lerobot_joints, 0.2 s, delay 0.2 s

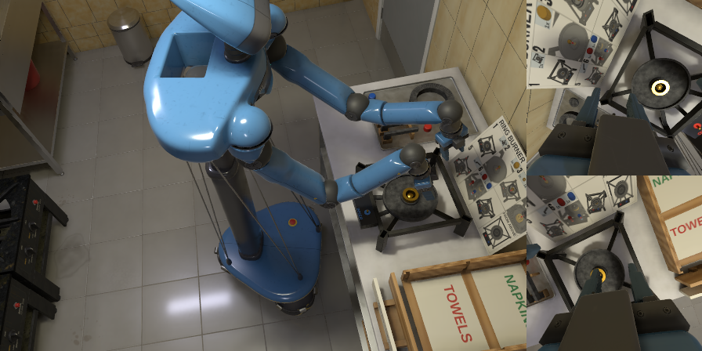R joints -9 31 102 -1 -111 6, 633 -135 269, 36 4 -93, 4 -100 -2, 50. L joints -20 55 60 -6 -103 -41, 717 10 289, 23 2 -97, -83 -52 -21, 50. Torso joints 776. Base. Camera 351 -1021 1716, -17 53 -83, 98 12 -12
{"right_j1.pos": -8.7, "right_j2.pos": 31.1, "right_j3.pos": 101.7, "right_j4.pos": -1.2, "right_j5.pos": -111.4, "right_j6.pos": 6.1, "right_grip.pos": 53, "left_j1.pos": -19.8, "left_j2.pos": 55.3, "left_j3.pos": 60.2, "left_j4.pos": -5.9, "left_j5.pos": -103.3, "left_j6.pos": -40.6, "left_grip.pos": 53, "t1.pos": 776.0, "forward.pos": 0.0, "left.pos": 0.0, "turn_left.pos": 0.0}

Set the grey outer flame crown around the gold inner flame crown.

{"right_j1.pos": -9.1, "right_j2.pos": 51.1, "right_j3.pos": 72.6, "right_j4.pos": -1.6, "right_j5.pos": -105.7, "right_j6.pos": 6.1, "right_grip.pos": 53, "left_j1.pos": -18.0, "left_j2.pos": 60.7, "left_j3.pos": 56.2, "left_j4.pos": -6.4, "left_j5.pos": -101.9, "left_j6.pos": -31.1, "left_grip.pos": 53, "t1.pos": 775.9, "forward.pos": 0.2, "left.pos": 0.0, "turn_left.pos": 0.0}
